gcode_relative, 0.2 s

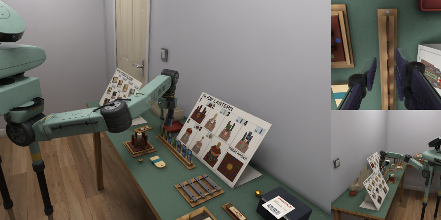R 717 335 940, -1 1 -100, 79 61 0, 26. Base. Camera 829 -654 1438, -11 91 -39, 99 15 6

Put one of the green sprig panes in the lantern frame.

G91 G1 X3.0 Y1.6 Z-19.0 A-0.2 B0.1 C0.7 S25.6
